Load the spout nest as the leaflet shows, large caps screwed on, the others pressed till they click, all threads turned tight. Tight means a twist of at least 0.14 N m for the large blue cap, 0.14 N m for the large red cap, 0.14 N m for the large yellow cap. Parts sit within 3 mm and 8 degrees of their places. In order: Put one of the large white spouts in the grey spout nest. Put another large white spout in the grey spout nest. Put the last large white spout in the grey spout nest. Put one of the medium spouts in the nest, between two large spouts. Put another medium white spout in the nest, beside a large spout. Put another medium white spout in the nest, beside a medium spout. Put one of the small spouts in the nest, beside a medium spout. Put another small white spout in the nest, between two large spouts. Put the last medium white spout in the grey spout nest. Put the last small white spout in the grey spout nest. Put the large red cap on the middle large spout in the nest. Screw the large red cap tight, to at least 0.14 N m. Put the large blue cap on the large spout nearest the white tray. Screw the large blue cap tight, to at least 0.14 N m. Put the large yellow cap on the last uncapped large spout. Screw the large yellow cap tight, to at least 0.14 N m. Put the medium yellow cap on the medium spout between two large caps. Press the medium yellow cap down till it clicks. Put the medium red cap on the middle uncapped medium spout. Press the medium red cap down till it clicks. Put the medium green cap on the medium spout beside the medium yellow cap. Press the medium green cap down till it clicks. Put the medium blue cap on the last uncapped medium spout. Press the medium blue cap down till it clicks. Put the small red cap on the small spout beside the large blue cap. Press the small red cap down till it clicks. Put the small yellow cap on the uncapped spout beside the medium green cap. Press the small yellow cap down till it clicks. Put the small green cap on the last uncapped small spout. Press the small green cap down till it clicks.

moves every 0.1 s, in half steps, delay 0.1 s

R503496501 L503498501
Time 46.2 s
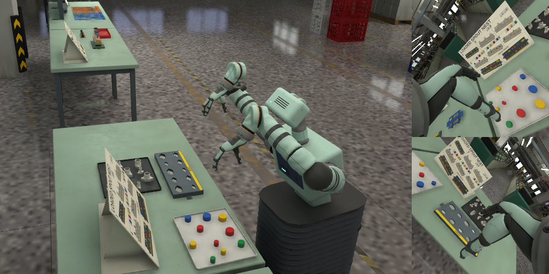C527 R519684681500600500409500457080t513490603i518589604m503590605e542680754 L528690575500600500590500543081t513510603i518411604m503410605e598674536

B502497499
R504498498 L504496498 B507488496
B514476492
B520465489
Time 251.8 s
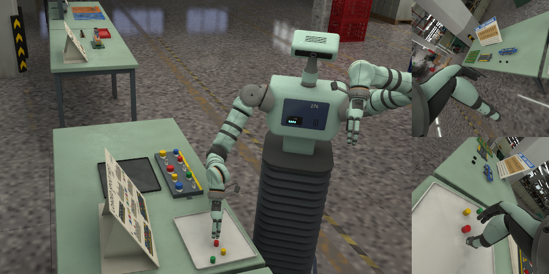C527 R522750555500600501492501400045t513510605i518568606m504568605e522722651 L621644551500600500520500598081t513510603i518411604m503410605e693620601

R504518498
hold
hold
hold
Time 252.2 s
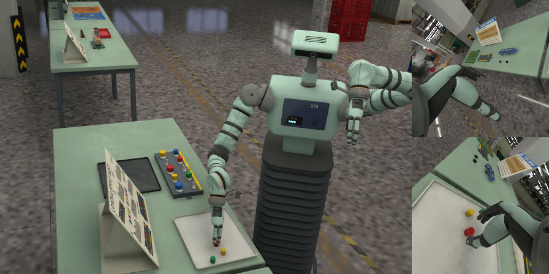C527 R522754554499600500492500400045t513510605i518568606m504568605e524722650 L621644552500600500520500598081t513510603i518411604m503410605e694620601

R498510501t500502500i500497500m500497500
R499522503t500504500i500495500m500495500
R500524504500502500500t500504500i500495500
R499522503t500505500i500494500m500495500
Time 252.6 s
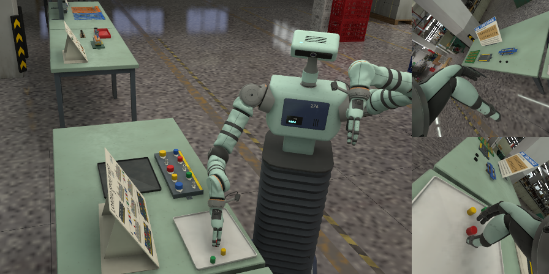C527 R522758554499600500491500400038t513513605i518564606m504564605e524723651 L621644551500600500520500598081t513510603i518411604m503410605e694620601

R499512503t500504500i500494500m500495500
Rt500505500i500494500m500495500
Rt500505500i500493500m500495500
Rt500505500i500493500m500495500
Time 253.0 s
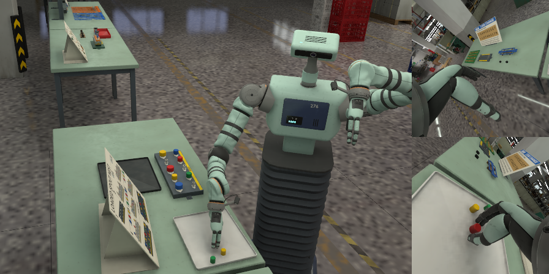C527 R522760554499600500491500400026t513518605i518556606m504558605e524723651 L621644551500600500520500598081t513510603i518411604m503410605e693620601

Rt500505500i500493500m500495500
Rt500506500i500493500m500495500
Rt500506499i500493499m500495500
Rt500501499i500498499m500495500
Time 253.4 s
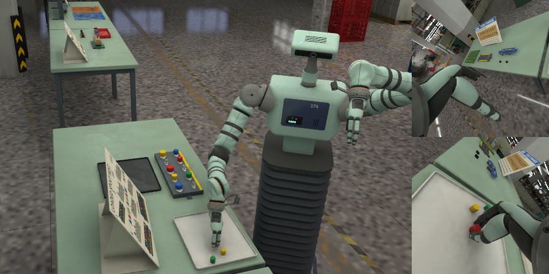C527 R522760554499600500491500400016t513523605i518550606m504552605e524723651 L621644551500600500520500598081t513510603i518411604m503410605e693620601

Rm500495500
Rm500495500
Rt500501500m500495500
R503494501t500503500m500500499
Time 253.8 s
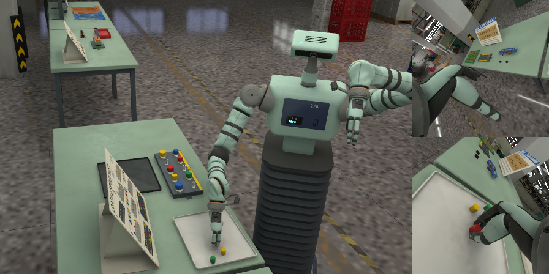C527 R522760554499600500491500400014t513522604i518550605m504548606e524723651 L621644551500600500520500598081t513510603i518411604m503410605e693620601

R503484501t500507499i500496499m500500499
R500470504i500497499
R496448517t500505499m500498499
R492434534i500497499
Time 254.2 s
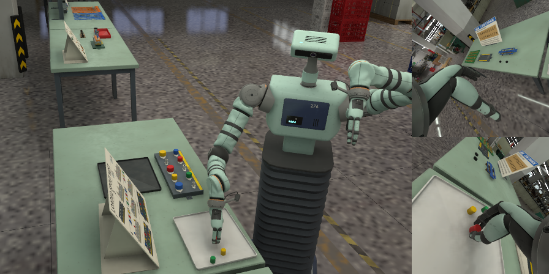C527 R521754556499600500491500400013t513523605i518549605m504549605e523723651 L621644551500600500520500598081t513510603i518411604m503410605e693620601

R482446566
R475464595t500505499i500496499
R470480610t501506499
R468492615
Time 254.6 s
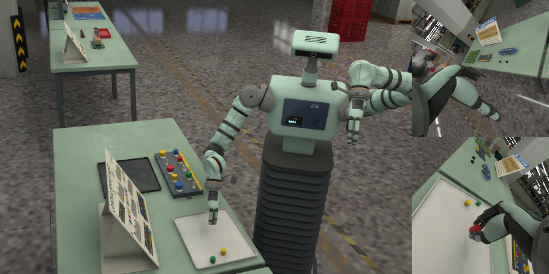C527 R517745574499600499491499400013t513523605i518549605m504548605e517727667 L621644551500600500520500598081t513510603i518411604m503410605e694620601

R468498615i499496499
R470500615e485506604
R470498615e490500606
R470498615e494490609
